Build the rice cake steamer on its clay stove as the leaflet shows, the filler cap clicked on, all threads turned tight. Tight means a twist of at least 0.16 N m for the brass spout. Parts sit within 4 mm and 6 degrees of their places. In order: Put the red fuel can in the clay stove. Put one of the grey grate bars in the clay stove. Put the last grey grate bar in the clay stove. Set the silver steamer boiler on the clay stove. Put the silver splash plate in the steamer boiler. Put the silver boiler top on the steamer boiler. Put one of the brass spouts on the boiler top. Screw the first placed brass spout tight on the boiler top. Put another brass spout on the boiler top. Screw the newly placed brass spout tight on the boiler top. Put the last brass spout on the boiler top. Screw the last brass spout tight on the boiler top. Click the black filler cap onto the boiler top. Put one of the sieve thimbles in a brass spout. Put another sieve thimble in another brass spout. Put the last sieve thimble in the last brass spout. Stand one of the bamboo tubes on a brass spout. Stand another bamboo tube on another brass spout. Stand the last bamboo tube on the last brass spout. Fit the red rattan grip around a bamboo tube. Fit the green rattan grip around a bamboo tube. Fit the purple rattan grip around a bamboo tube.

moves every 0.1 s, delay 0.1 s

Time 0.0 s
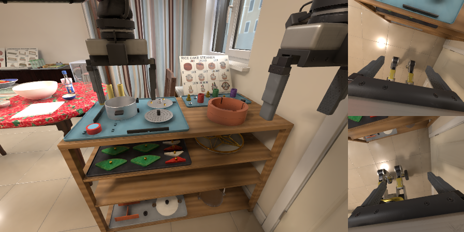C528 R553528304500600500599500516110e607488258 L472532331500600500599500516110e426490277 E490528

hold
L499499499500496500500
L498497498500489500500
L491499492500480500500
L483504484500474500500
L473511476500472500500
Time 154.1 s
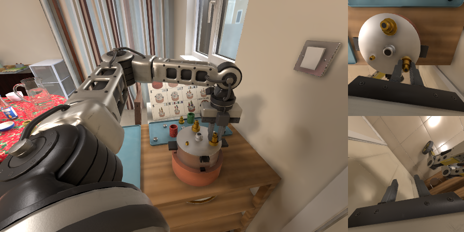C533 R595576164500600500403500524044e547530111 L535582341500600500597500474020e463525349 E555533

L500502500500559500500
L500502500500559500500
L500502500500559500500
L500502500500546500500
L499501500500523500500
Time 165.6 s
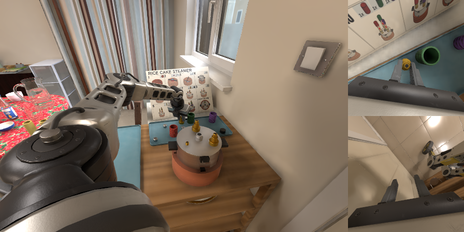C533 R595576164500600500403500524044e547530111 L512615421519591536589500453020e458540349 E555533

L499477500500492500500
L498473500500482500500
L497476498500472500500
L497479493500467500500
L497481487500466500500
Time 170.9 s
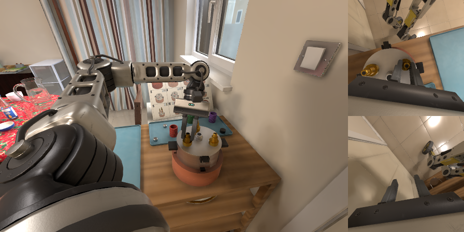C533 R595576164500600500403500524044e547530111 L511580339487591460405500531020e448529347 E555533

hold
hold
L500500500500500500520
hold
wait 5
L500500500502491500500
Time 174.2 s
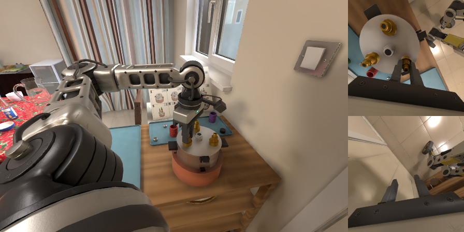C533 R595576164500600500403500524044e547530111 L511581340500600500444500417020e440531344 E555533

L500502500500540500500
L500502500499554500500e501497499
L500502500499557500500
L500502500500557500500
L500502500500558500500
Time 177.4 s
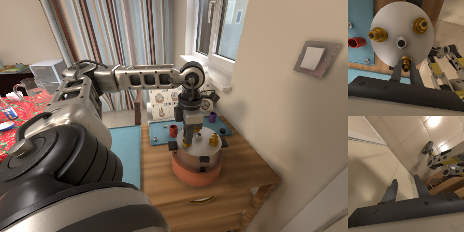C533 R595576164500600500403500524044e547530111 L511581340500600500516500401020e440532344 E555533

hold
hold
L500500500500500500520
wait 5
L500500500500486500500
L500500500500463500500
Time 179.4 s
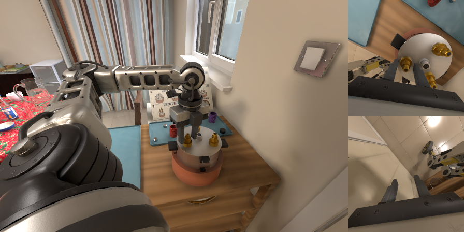C533 R595577164500600500403500524044e547530111 L512581340500600500583500555040e440532344 E555533

L500500500500441500500
L500500500500441500500
L500500500500441501500e501497499
L500500500500440501500
L501499500500441500500
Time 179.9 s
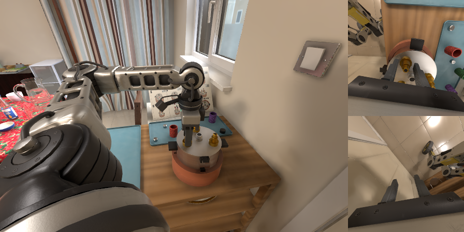C533 R595577164500600500403500524044e547530111 L511581340499600499478500598040e440532344 E555533

L500500500500441500500
L500500500500441500500
L500500500500441501500
L500500500500441501500
L500500500501441500500
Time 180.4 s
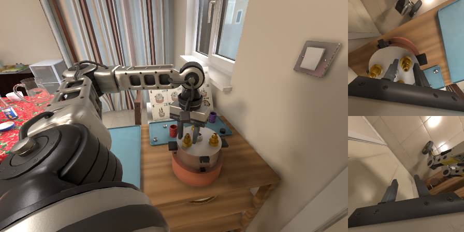C533 R595577164500600500403500524044e547530111 L511581340500600499403500525040e440532344 E555533

L500500500501441500500e500497499
L500500500500441500500
L500500500500441500500
L499501500500440501500
L500500500500454501500
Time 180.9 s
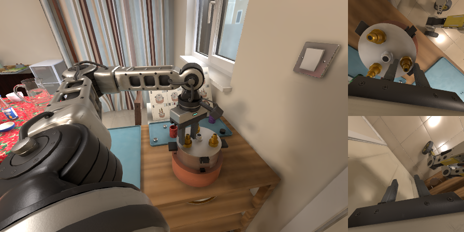C533 R595577164500600500403500524044e547530111 L511582340500600500433500425040e440532344 E555533

L501500500500477500500
hold
hold
hold
L499500500500500500460
hold
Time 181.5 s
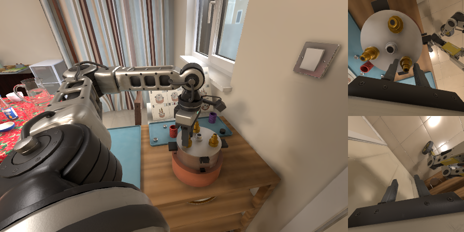C533 R595577164500600500403500524044e547530111 L511582340500600500460500408040e440532344 E555533

hold
hold
hold
hold
hold
hold
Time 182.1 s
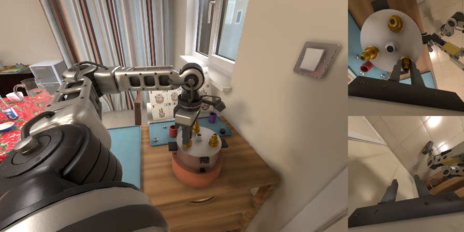C533 R595577164500600500403500524044e547530111 L511582340500600500460500408020e440533344 E555533

hold
hold
L500500500500514500500
L500501499500538500500
L500501499500554500500
L500501499500559500500
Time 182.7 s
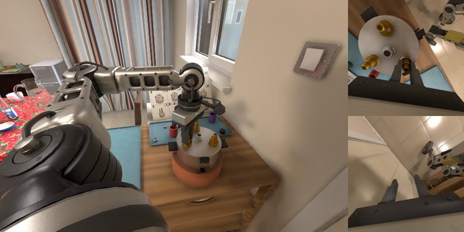C533 R595577164500600500403500524044e547530111 L511582340500600500430500428020e440533344 E555533

L500501500500559500500
Re500500501 L500501499499559500500e499497499
L500501499499559500500
L499501499499560500500
L499501499499560500500
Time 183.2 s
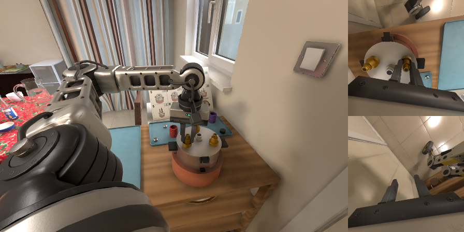C533 R595577164500600500403500524044e547530111 L512582340500600500404500529020e440532344 E555533

L499501499499559500500
L499501500499559500500
L499501500499559500500
L499501500499559500500
L499501500499559500500
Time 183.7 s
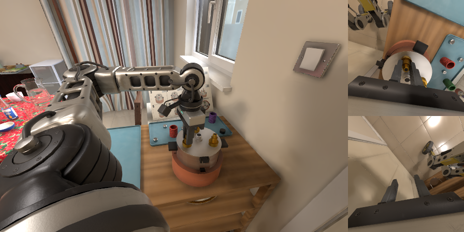C533 R595577164500600500403500524044e547530111 L512582340500600500493500600020e440533344 E555533

L499501500499559500500
Re500500501 L499501500500559500500e498497499
L499501501500559500500
L499501501499559500500
L499501501499559500500
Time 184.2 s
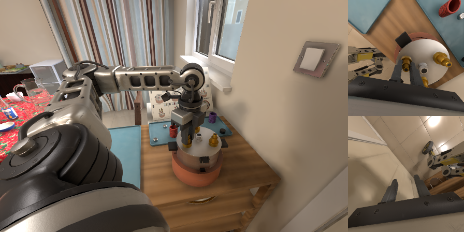C533 R595577164500600500403500524044e547530111 L512582339500600500580500561020e440532344 E555533

L499501501500559500500
L499501501500559500500
L499501501500559500500
L499501501500559500500
L500501501500560500500
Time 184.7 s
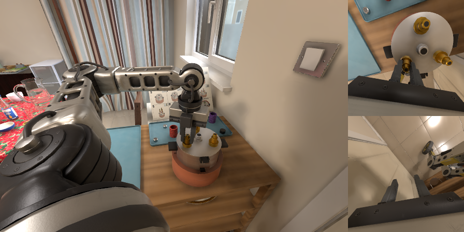C533 R595577164500600500403500524044e547530111 L511582339500600500590500457020e440533344 E555533

L500501501500560500500
Re500500501 L500501501500559500500e500497500
L500501501499546500500
L500501500499523500500
hold
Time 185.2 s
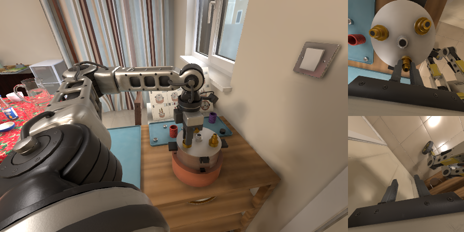C533 R595577164500600500403500524044e547530111 L511582340500600500517500401020e440532344 E555533

hold
L500501500500500500520
hold
hold
hold
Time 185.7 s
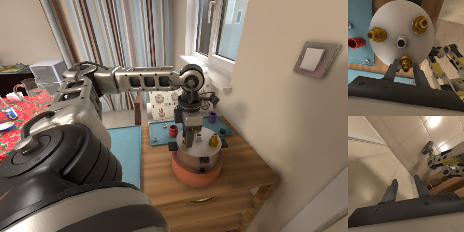C533 R595577164500600500403500524044e547530111 L511583339500600500515500401040e440533344 E555533

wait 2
L500500500500496500500
L501499500500475500500
L501499501500453500500
L500500501500442500500
L500500500500441500500
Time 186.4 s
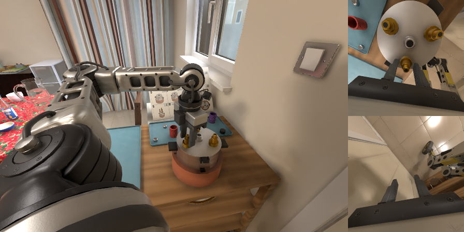C533 R595577164500600500403500524044e547530111 L511582340500600499558500418040e440533344 E555533

L500500500500441500500
L500500500500441500500
L500500500500440500500
L500500500500441500500
L500500500500441500500
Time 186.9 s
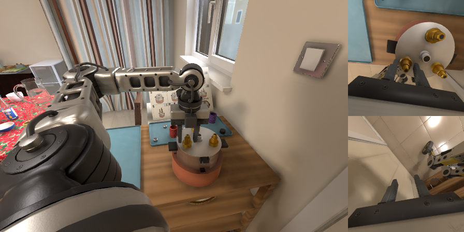C533 R595577164500600500403500524044e547530111 L511582340500600499597500525040e440533344 E555533

L500500500500441500500
L500500500500441500500
L500500500500441500500
L500500500500441500500
L500500500500441500500
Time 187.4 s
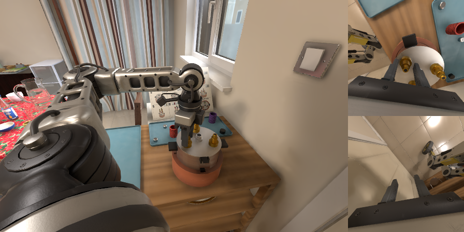C533 R595577164500600500403500524044e547530111 L511582340500600500532500595040e439534344 E555533

L500500500500440500500
L500500500500440500500
L500500500500441500500
L500500500500441500500
L500500500500441501500
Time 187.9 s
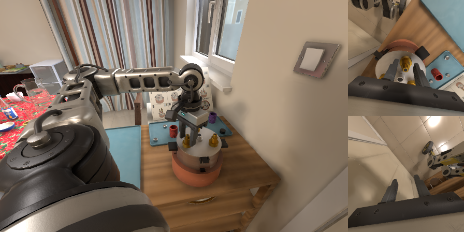C533 R595577164500600500403500524044e547530111 L511582340501600500430500572040e439534344 E555533

L500500500499441501500
L500500500500441500500
L500500500500441500500
L500500500500441500500
L500500500500441500500
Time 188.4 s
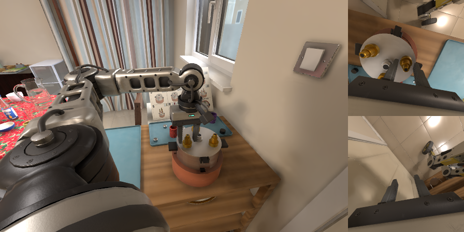C533 R595577164500600500403500524044e547530111 L511582340500600500408500461040e440535344 E555533

L500500500500441500500
L500500500500445500500
L500500500500465500500
L500500499500487500500
hold
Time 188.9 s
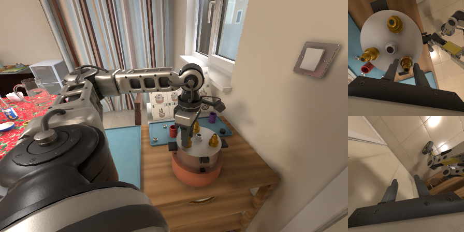C533 R595577164500600500403500524044e547530111 L511582340500600500459500409040e440535344 E555533

hold
L500500500499500500460
hold
L500500501500500500500
hold
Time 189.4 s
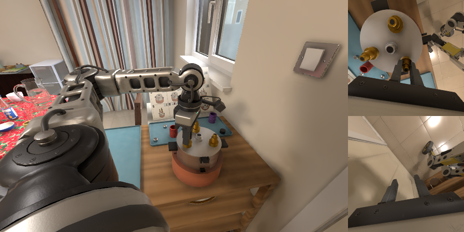C533 R595577164500600500403500524044e547530111 L511582340500600499460500408020e440535344 E555533

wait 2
L500500500500504500500
L500501500500525500500
L500501500500547500500
L500502500500557500500
L500502500500559500500
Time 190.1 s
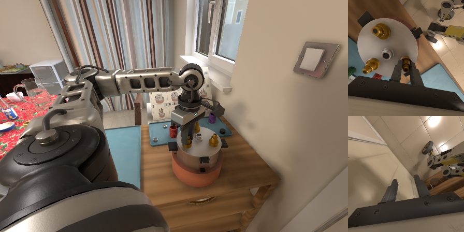C533 R595577164500600500403500524044e547530111 L511582340500600499423500436020e440535344 E555533

L500502500500559500500
L500502500500559500500
L500502500500560500500
L500502500500560500500
L500501500500559500500
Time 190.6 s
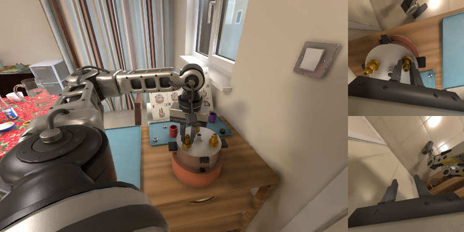C533 R595577164500600500403500524044e547530111 L511582340500600500413500549020e440536344 E555533

L500501500499559500500
L500501500499559500500
L500501500499559499500e499497499
Re500500500 L500501500499560499500
L500501500499560499500
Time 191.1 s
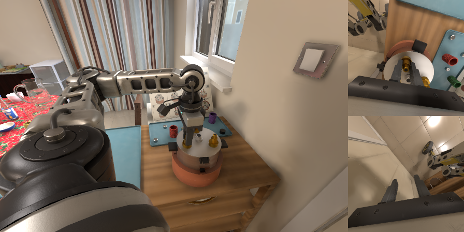C533 R595578164500600500403500524044e547530111 L512583340500600500504500600020e440536344 E555533

L500501500499559500500
Re500500501 L500501500499559500500e499497500
L500501500499559500500
L500501501499559500500
L500501501499560500500
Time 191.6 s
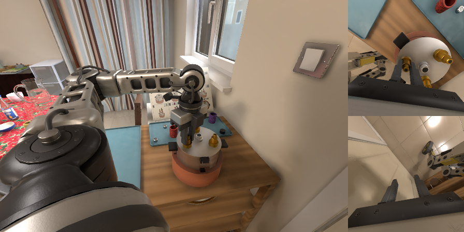C533 R595577164500600500403500524044e547530111 L512583340499600500585501552020e440535344 E555533

L500501501499559500500
L500501500499559500500
L500501500499559500500
L500501500499560500500
L500501500499560499500
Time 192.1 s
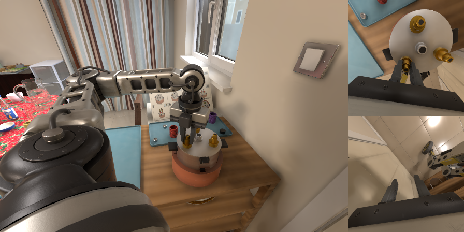C533 R595577164500600500403500524044e547530111 L511583340499600500585500448020e440536344 E555533

L500501500499559499500
L500501500500555500500
L500501500500535500500
hold
L500501500500502500500
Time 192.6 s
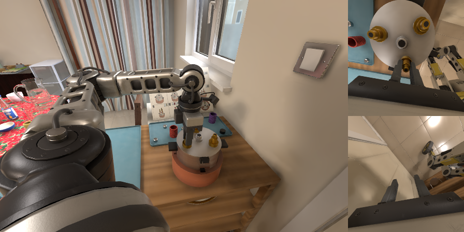C533 R595577164500600500403500524044e547530111 L511583340499600500516500401020e440536344 E555533

hold
hold
L500501500500500500520
hold
hold
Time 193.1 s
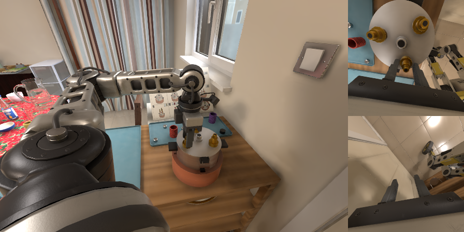C533 R595577164500600500403500524044e547530111 L511583340499600500515500401040e440536344 E555533

hold
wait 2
L500500500500496500500
L500500500500476500500
L500500500500455499500
L500500500500445499500
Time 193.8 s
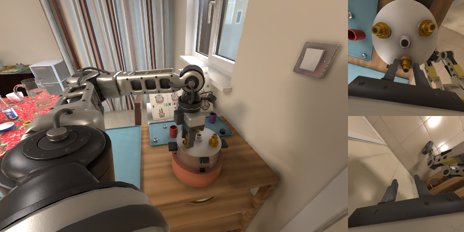C533 R595577164500600500403500524044e547530111 L511583340500600500548500412040e440536344 E555533

L500500500500444500500
L501500500500443501500
L501500500500443500500
L500500500500443500500
L499500500500443500500
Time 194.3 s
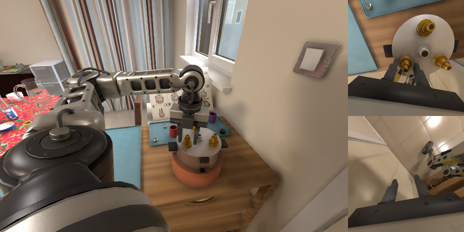C533 R595577164500600500403500524044e547530111 L512583340500600500599500487040e440537344 E555533

L500500500500443500500
L500500500500444500500
L500500500500444500500
L500500500500447500500
L500500500500466500500
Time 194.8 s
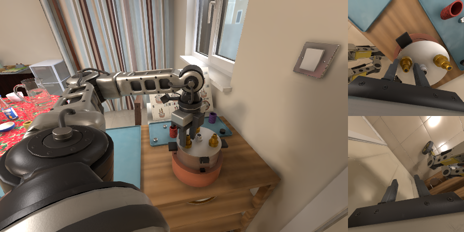C533 R595577164500600500403500524044e547530111 L511583340500600500561500579040e440537344 E555533

hold
hold
L500500500500500500500
hold
L500500500500500500460
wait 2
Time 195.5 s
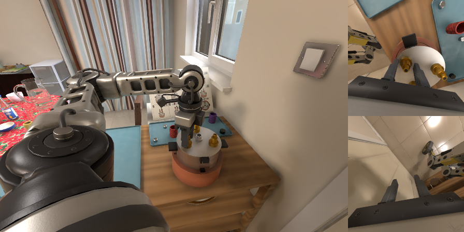C533 R595577164500600500403500524044e547530111 L511583340500600500544500590020e440537344 E555533

hold
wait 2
L500501500500504500500
L500501500500524500500e500497500
L500503500500545500500
L500505500500554500500
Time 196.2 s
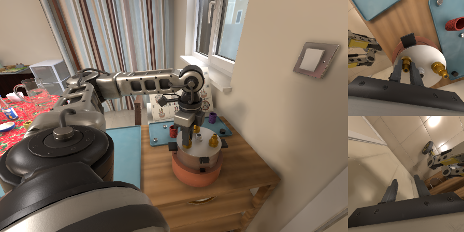C533 R595578164500600500403500524044e547530111 L511584340500600500564500577020e440537344 E555533

L500507500500556500500
L500507500500557500500
L500507500500557500500
L500507500499557501500
L500507500500556501500
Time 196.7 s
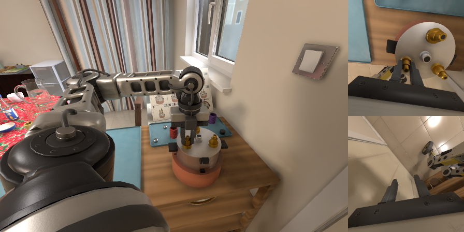C533 R595578164500600500403500524044e547530111 L512584340500600500600500495020e440538344 E555533

L500507500500550500500
L500507500499543500500
L500507500499535500500
L500507500500528501500
L500506500500517501500
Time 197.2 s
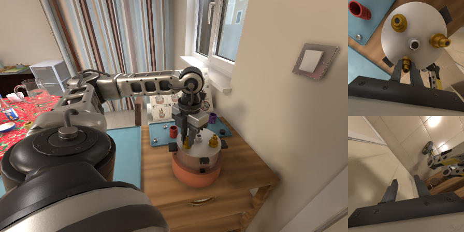C533 R595578164500600500403500524044e547530111 L512584340500600500562499422021e440538344 E555533

hold
hold
L500500501500500500500
hold
hold
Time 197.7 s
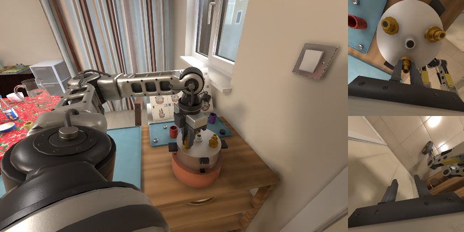C533 R595578164500600500403500524044e547530111 L512585340500600500550500413020e440538344 E555533

hold
L500500500500500500523
hold
hold
hold
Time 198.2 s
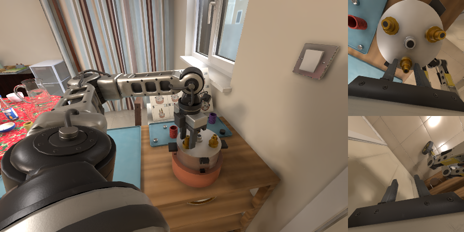C533 R595578164500600500403500524044e547530111 L512585340500600500550500413043e440538344 E555533

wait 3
L500491500
L500478500
L501468501501495498500
L504465504502489496500
L516474516504484495500
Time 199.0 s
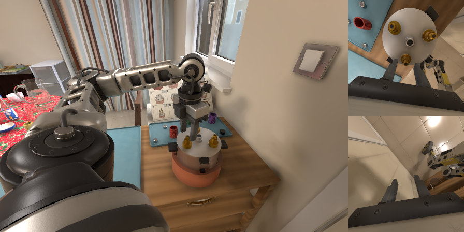C533 R595578164500600500403500524044e547530111 L512574340502600501554500416043e441537345 E555533

L531488532505481494500
L541500541505482494500
L542507543506485495500
L542510543506485496500
L542511544507484495500e537503506
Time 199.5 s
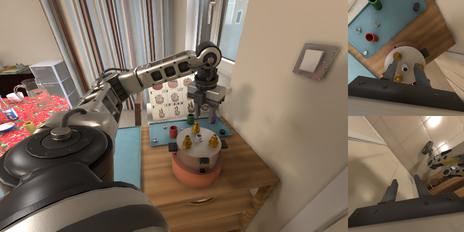C533 R595578164500600500403500524044e547530111 L532571361510599513579500439043e458540349 E555533

L542511544508483495500
L541510544508483496500
L541510544508483496500
L541511545509483497500
L539516543510482497500
